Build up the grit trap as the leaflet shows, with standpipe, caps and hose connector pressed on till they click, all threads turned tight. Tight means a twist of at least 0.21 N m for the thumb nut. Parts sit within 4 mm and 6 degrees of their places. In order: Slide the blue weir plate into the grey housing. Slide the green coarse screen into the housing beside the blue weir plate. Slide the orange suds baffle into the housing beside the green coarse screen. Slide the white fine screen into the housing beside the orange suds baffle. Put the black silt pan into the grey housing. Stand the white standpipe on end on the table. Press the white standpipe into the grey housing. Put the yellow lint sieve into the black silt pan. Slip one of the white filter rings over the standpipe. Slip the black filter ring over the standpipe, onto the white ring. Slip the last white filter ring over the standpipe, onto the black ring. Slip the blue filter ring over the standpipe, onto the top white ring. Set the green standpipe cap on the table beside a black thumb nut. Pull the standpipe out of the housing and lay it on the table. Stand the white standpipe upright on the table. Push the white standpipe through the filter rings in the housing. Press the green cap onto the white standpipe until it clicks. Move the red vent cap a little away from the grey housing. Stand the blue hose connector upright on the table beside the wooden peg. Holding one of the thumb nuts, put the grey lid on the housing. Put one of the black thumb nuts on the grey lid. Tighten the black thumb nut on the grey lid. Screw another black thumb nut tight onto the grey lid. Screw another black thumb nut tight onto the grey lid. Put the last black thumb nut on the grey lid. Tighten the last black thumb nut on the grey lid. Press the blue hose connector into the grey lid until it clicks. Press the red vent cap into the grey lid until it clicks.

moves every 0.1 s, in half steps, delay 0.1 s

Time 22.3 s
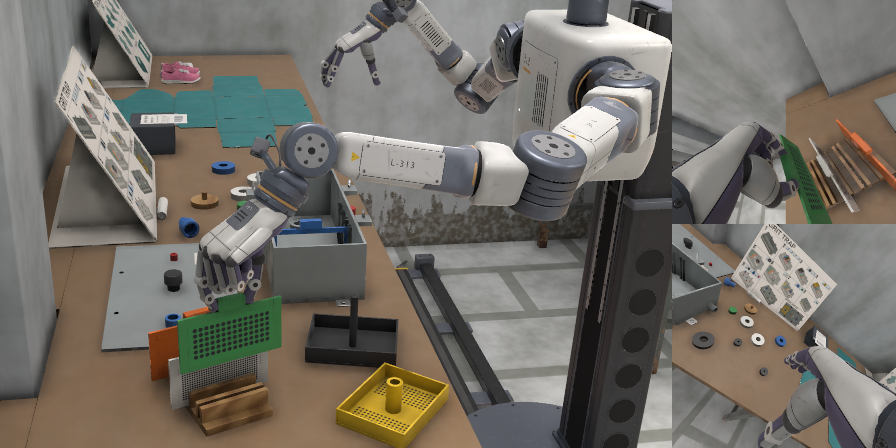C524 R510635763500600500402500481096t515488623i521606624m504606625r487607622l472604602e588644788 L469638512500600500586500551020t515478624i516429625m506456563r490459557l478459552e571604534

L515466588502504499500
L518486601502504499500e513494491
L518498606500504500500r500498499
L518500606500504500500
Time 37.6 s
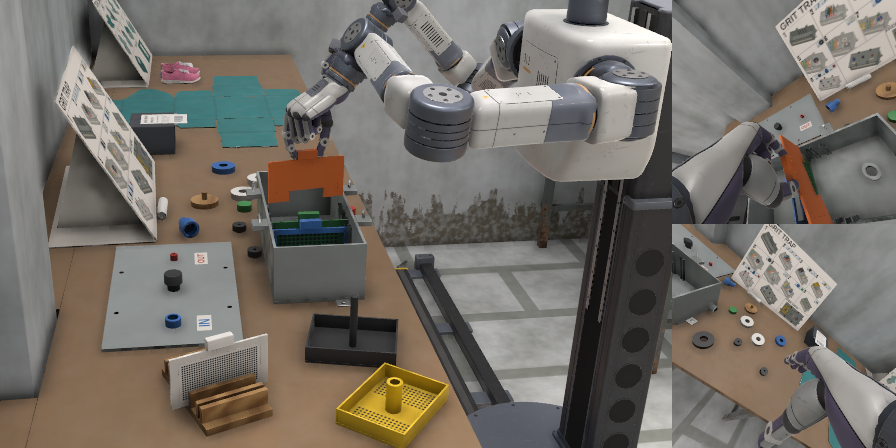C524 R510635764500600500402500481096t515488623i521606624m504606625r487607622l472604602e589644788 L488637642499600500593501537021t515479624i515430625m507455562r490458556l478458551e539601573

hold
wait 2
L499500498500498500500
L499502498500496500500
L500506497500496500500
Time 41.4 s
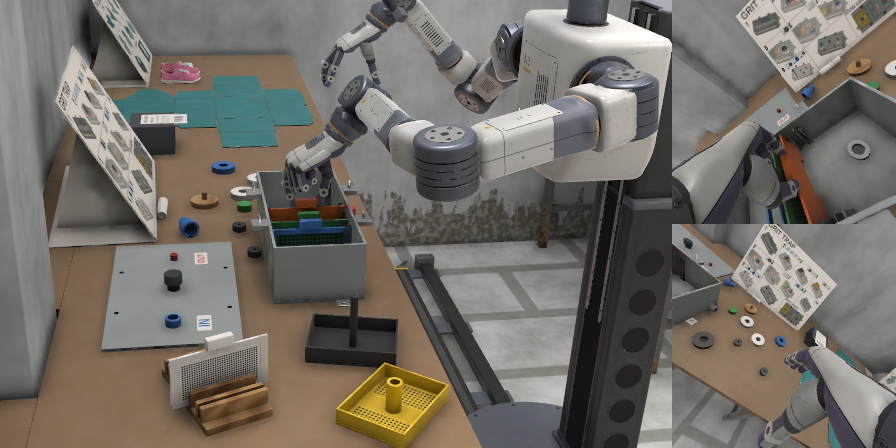C524 R510635763500600500402500481096t515488623i521606624m504606625r487607622l472604602e588644788 L488662642500600500598500517021t515478624i515430625m507455562r490457556l478458551e543614568

L500510500
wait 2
Lt502481495i503519495
Lt501493499i501507499
Lt500501500i500499500
Lt500503500i500497500
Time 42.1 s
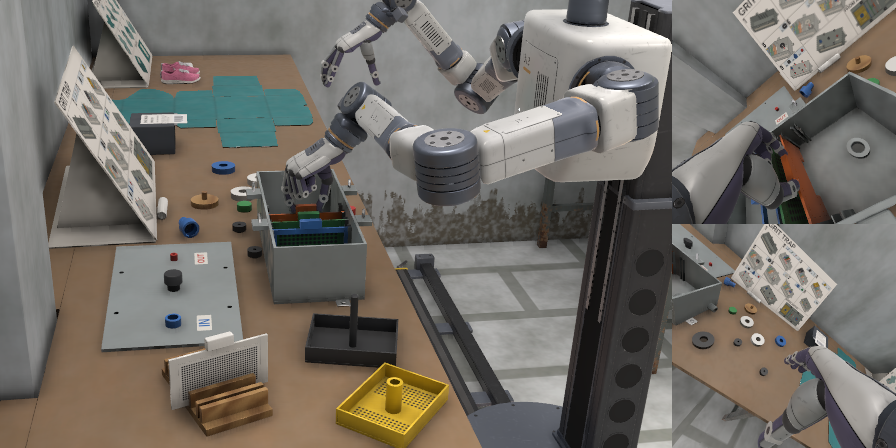C524 R510635763500600500402500481096t515488623i521606624m504606625r487607622l472604602e588644788 L488664642499600500598500517022t516479624i516429625m507455562r490457556l478458551e543616568

Lt500505500i500495500
Lt500506500i500493500m500501505r500502503l501502502
Li500495500m500502507r500501503l500501503
Lt500502500m500502508r500502507l500501504
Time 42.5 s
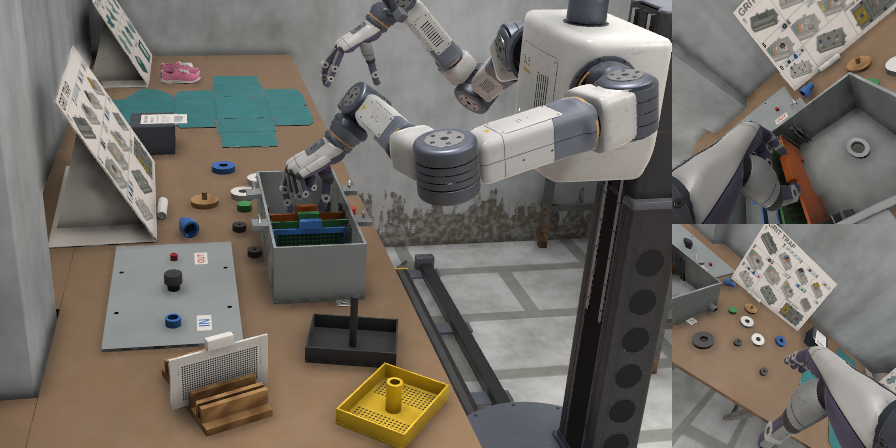C524 R510635763500600500402500481096t515488623i521606624m504606625r487607622l472604602e588644788 L488664642499600500598500517032t515485624i515422625m507456567r490458558l478459553e543616568

Lm500500506r500500504l500501503
Lm500499505r500500504l501503504
Lt500499500r500500502l501502503
Lr500500502l501500504
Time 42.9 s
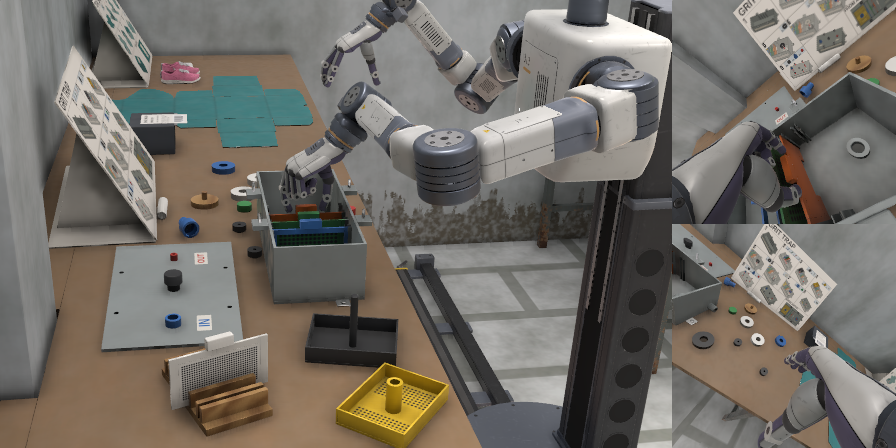C524 R510635763500600500402500481096t515488623i521606624m504606625r487607622l472604602e588644788 L488664642499600500598500517032t515486624i515421625m507456574r490459564l479462557e543616568

Lr500500502l500500502
Lr500501501l500500501
Lr500501501
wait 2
L500478497t500502500i500498500
L498460489e499472493
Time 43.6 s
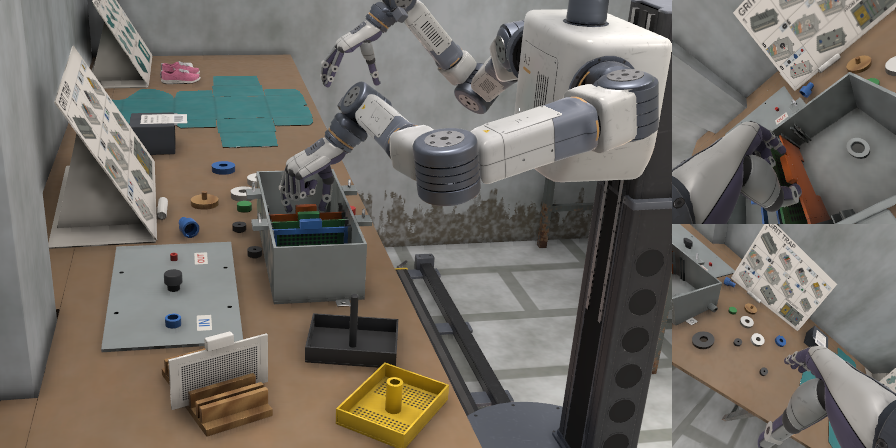C524 R510635763500600500402500481096t515488623i521606624m504606625r487607622l472604602e588644788 L488664642499600500598500517032t515485624i515421625m507456574r490460566l479461559e543616568

L492456460500496500500
L485466428500494500500
L483482407500492500500
L479492396500492500500
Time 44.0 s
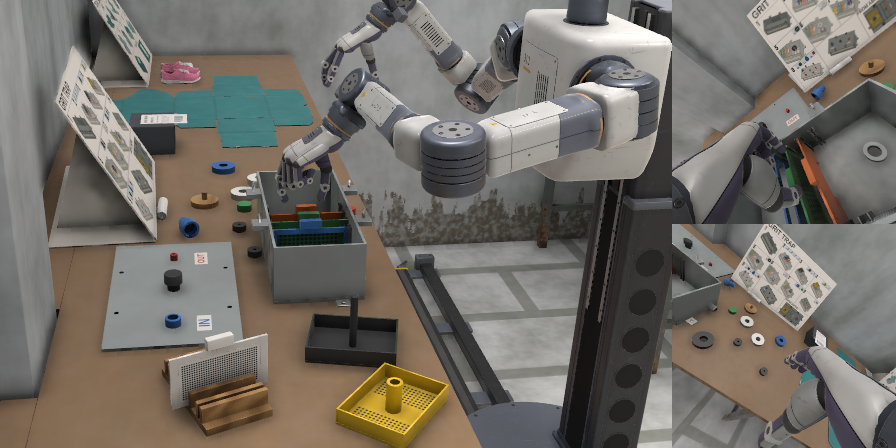C524 R510635764500600500402500481096t515488623i521606624m504606625r487607622l472604602e589644787 L486655631499600500598501520034t515487624i515419625m507456574r490460566l479461559e548611558

L478500395500490500500e543494439
L478500395500490500500e542490445
L479498396500492500500e542492451
L478498395500492500500e540496458
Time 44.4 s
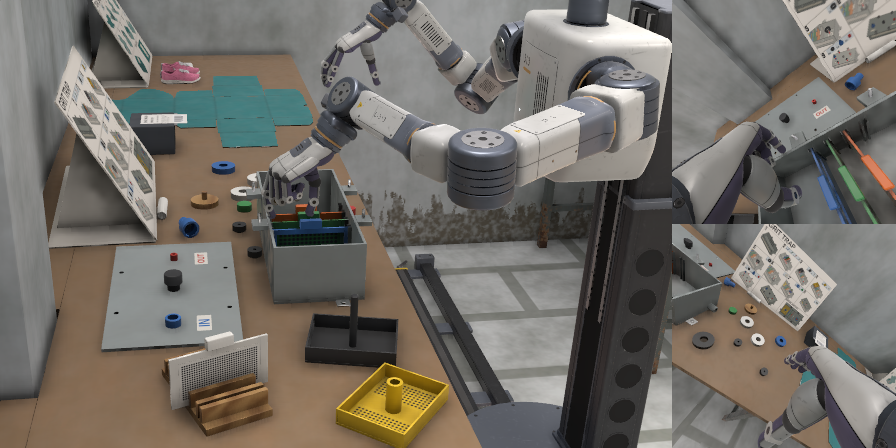C524 R510635764500600500402500481096t515488623i521606624m504606625r487607622l472604602e589644788 L482655609499600500596501527034t515487624i515419625m507456574r490460566l479461559e557609546

L478500395500490500500e540496460
L479500396500490500500e537496466
L481500395500492500500e536498469
L479498396500492500500e530494474
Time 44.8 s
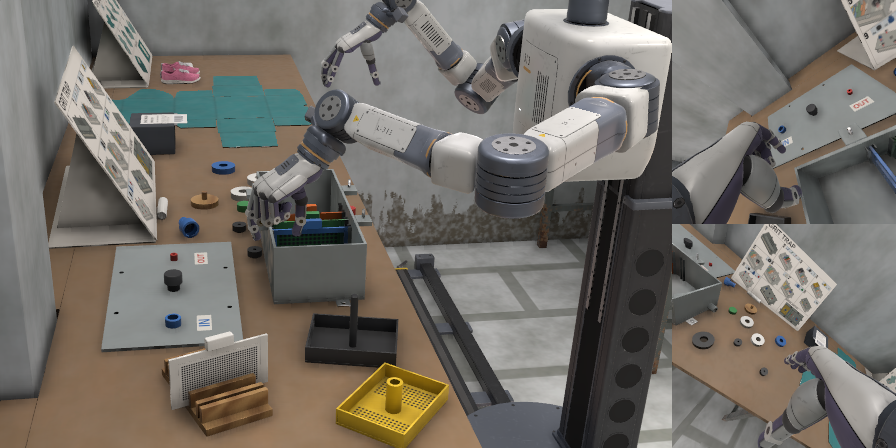C524 R510635763500600500402500481096t515488623i521606624m504606625r487607622l472604602e589644787 L477655586500600500594500534034t515487624i515419625m507456574r490460566l479461559e565609539

L479500396498490501500
L479500396498490501500
L479498396500490500500
L481500395500492500500
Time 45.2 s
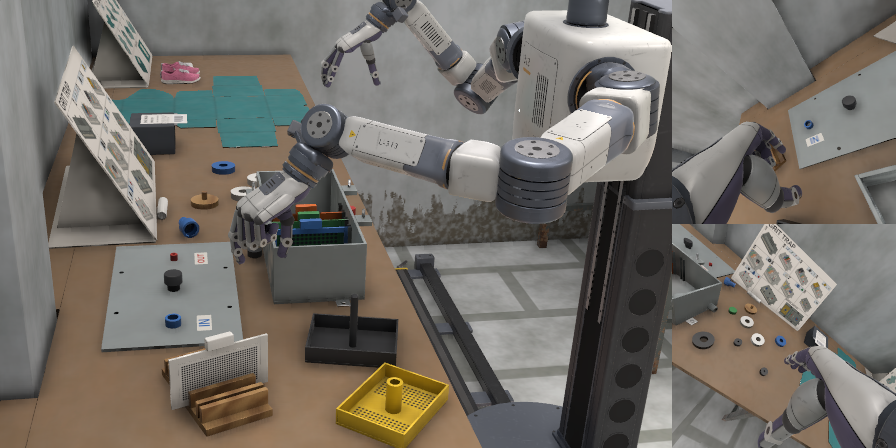C524 R510635764500600500402500481096t515488623i521606624m504606625r487607622l472604602e588644788 L472655564500600500592500540034t515487624i515419625m507456574r490460566l479461559e570608535

L479500396498492501500
L479500396498490501500e505490496
L479498396500490500500
L479498399500492500500
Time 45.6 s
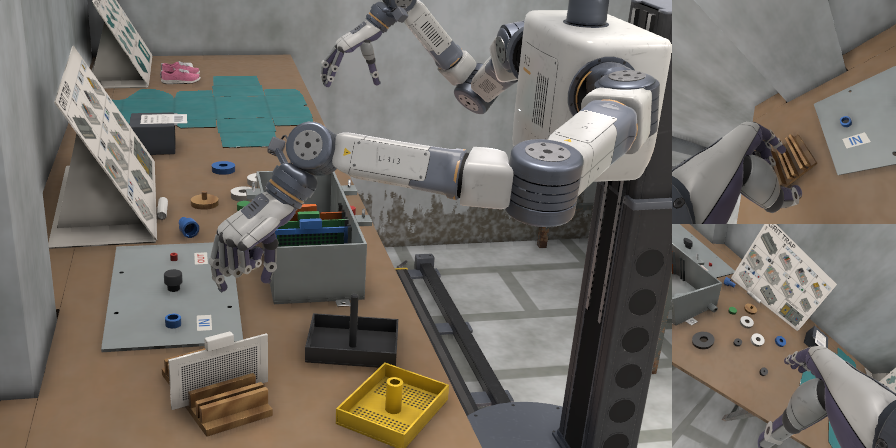C524 R510635763500600500402500481096t515488623i521606624m504606625r487607622l472604602e588644788 L468654541500600500589500546034t515487624i515419625m507456574r490460566l479461559e571607534

L480500404498492501500
L481502411498492501500
L488510437498494501500
L493516464498496501500
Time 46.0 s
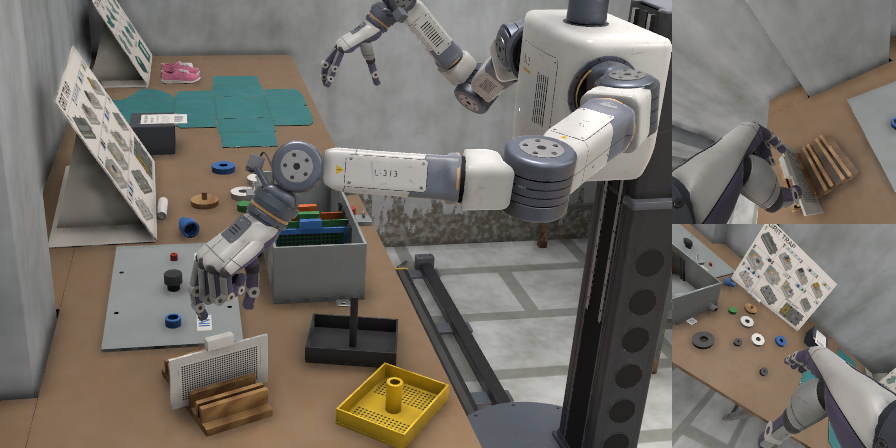C524 R510635763500600500402500481096t515488623i521606624m504606625r487607622l472604602e588644788 L464655521500600500586500551034t515487624i515419625m507456574r490460566l479461559e568608536

L498512486
hold
hold
hold
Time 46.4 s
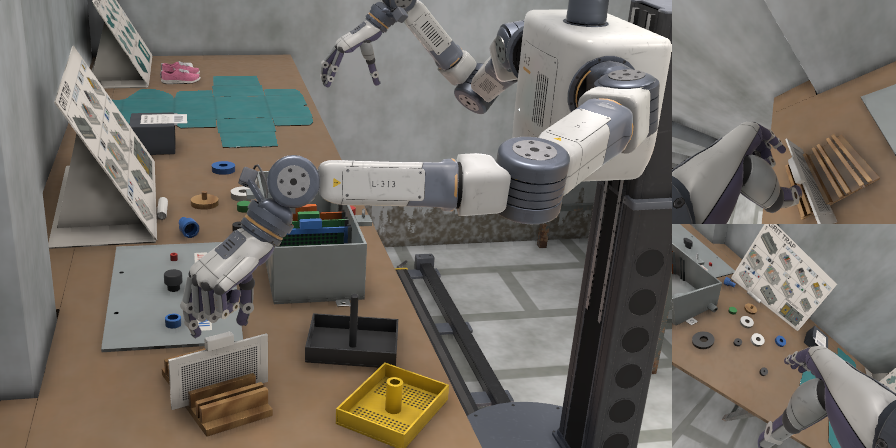C524 R510635763500600500402500481096t515488623i521606624m504606625r487607622l472604602e588644788 L463657518500600500586500552034t515487624i515419625m507456574r490460566l479461559e568609537

hold
L498512501t500495500i500505500
L497524503500500497500
L498528501t500495500i500505500
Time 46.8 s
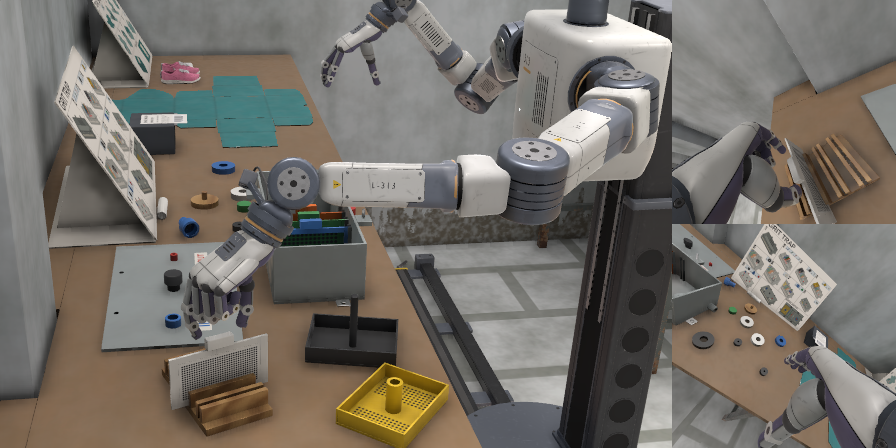C524 R510635763500600500402500481096t515488623i521606624m504606625r487607622l472604602e588644788 L463658518500600500586500552031t515485624i515422625m507456574r490460566l479461559e568609537

L498524501t500496500i500505500
L500514500t500497500i500505500
Lt500497500i500505500
Lt500496500i499500500
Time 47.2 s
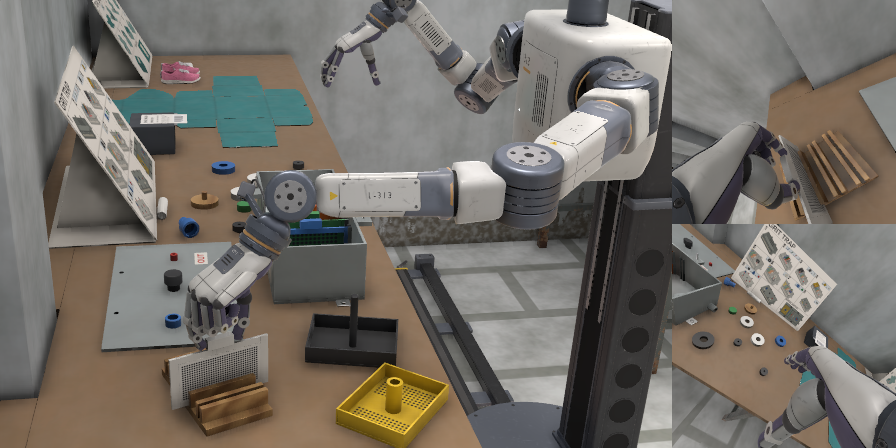C524 R510635763500600500402500481096t515488623i521606624m504606625r487607622l472604602e588644788 L463662519501600500586500552024t515481624i515427626m507456574r490460566l479461559e567611538

Lt500495499i500505499
Lt501486497i502515496m500500497r500500498l500499498
Lt501478494i503525493r500500497l501500497
Lt501476493i503525492m500500497l501499497
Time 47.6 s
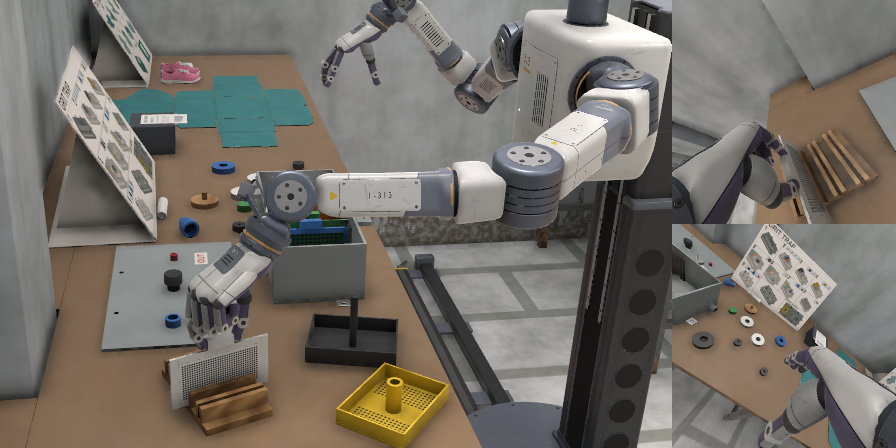C524 R510635763500600500402500481096t515488623i521606624m504606625r487607622l472604602e588644788 L463662519501600500586499552021t515479624i515429625m507456572r490460565l478461558e567611538

Lt502475493i504525492m500500497r500500497l501499497
Lm500500497r500500497
Lm500500497l500500498
L500496500i502525492m500500497r500500497l500500498
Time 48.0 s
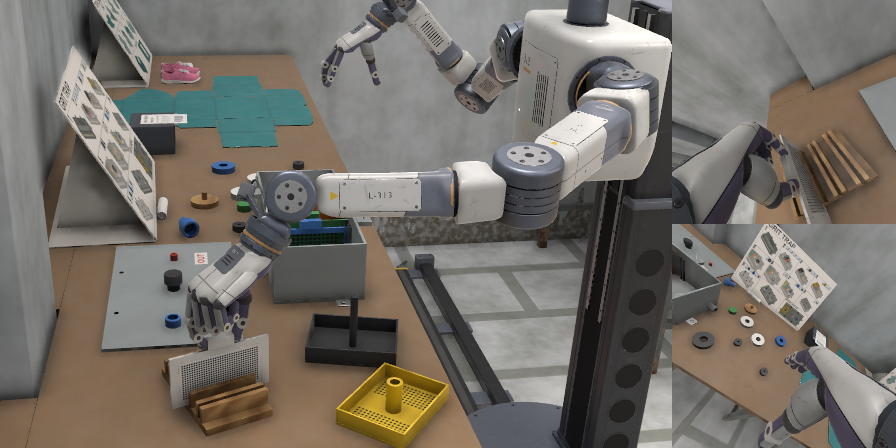C524 R510635763500600500402500481096t515488623i521606624m504606625r487607622l472604602e588644788 L463662519501600500586499552021t516478624i517429625m507456569r490460561l479460555e567611538

L500482500
L500462503m500500497r500499497l500499498
L503444516
L507434533500502500500m500500497e509466489
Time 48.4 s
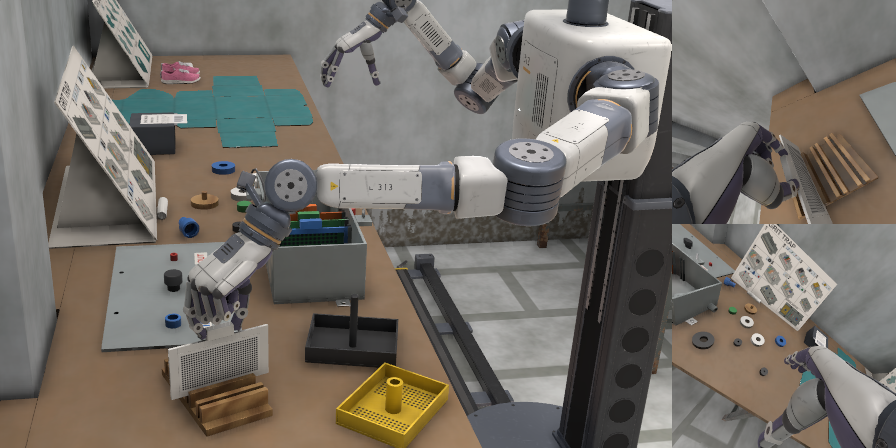C524 R510635763500600500402500481096t515488623i521606624m504606625r487607622l472604602e588644788 L463655520501600500586500552021t515478624i516429625m507456565r490459557l479459552e567608537

L511436559m500499498r499499499l500499499
L514444580500502500500
L516450592500504500500
L516450592r500499499
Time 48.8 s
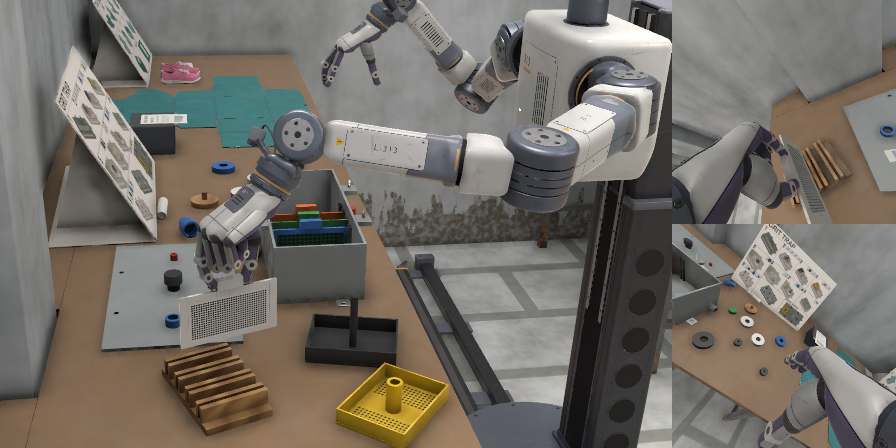C524 R510635763500600500402500481096t515488623i521606624m504606625r487607622l472604602e588644788 L466644533500600499586500550021t515478624i516429625m507455563r490458557l478458551e569604535

L516450592502504499500
L514448593502504499500
L516450592502504499500e482474513
L516450592502504499500e483468514
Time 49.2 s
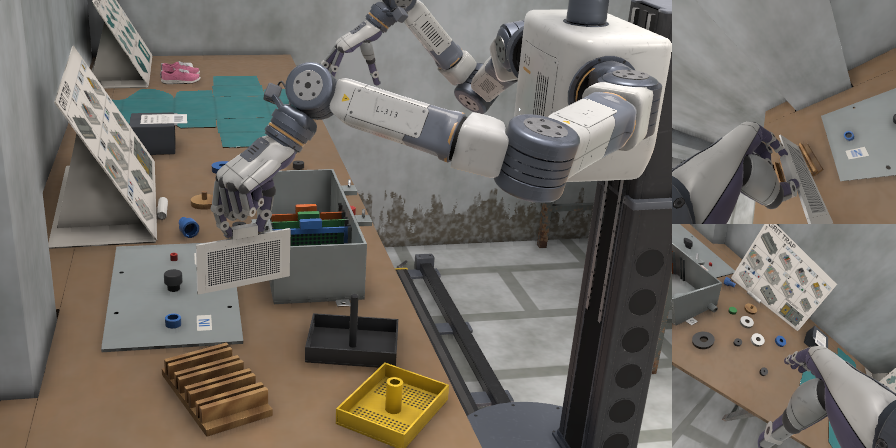C524 R510635763500600500402500481096t515488623i521606624m504606625r487607622l472604602e588644788 L469633553500600500588500548021t515478624i516429625m507455563r490458556l478458551e569600535

L517456593
L517460599499504498500
L517468599499504498500
L517474602502504499500
